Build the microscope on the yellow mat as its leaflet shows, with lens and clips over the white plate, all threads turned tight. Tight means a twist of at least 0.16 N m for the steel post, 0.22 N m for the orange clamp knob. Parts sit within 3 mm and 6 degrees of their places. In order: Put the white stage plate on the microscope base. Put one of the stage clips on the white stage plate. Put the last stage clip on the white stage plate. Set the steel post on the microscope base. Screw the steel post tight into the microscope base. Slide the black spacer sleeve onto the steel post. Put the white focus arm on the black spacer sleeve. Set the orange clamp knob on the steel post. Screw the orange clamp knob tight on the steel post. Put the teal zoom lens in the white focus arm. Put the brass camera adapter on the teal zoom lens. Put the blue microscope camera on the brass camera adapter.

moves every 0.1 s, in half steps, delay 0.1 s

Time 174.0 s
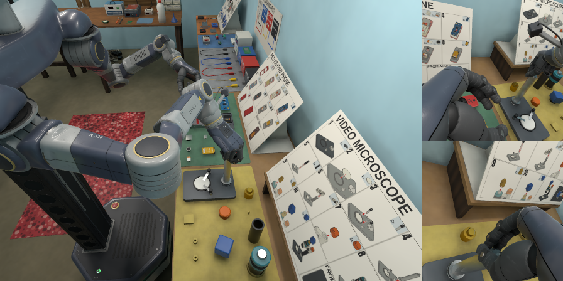C545 R515643374500600500580500440000t531546618i523556624m506559625r490543556l478541551e471580316 L479622433495557418400500507030t515476624i524431626m506431625r490460566l478461560e389637491

Rt491500500i499496498m499493496r500499502l500500501
Rt489487505i500507501m500504500r500496504l501498505
Rt488478507i501513502m500511501r500498508
R488498502t488477506i501514501m501512501r500499507l501498506
Rt487480503i501511500m500509500r500500505l500499504
Rt491491501i500504500m500504500l500500503
Rt496499500m500501500r500500502
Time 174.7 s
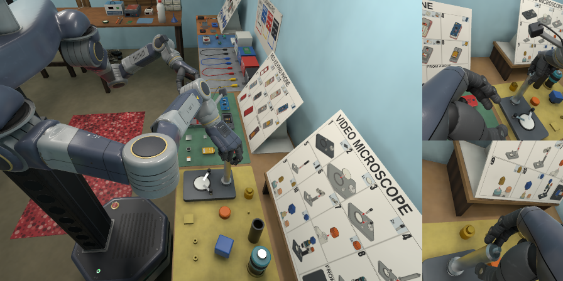C545 R513643373500600500580500440036t517521624i524572625m506572625r490540565l479539559e471580316 L478622433495558418400501507030t515476624i524431626m506431625r490460566l478461560e389637491

Ri500499500m500499500r500500501
Ri500499500
Rt501502500i500499500m500499500
hold
hold
hold
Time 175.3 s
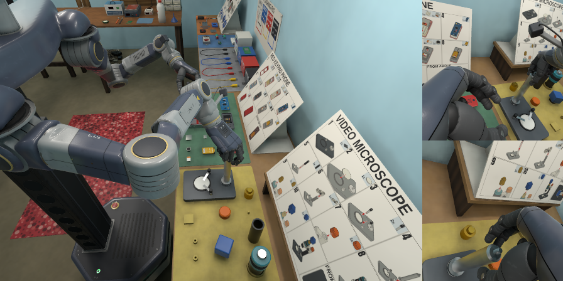C545 R514643374500600500580500440033t515523624i524571625m506571625r490540566l479539559e471580316 L478622433495557418400500507030t515476624i524431626m506431625r490460566l478461560e389637491

hold
hold
R498500502
hold
R498500502
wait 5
R498488502
R498474502
R496456502
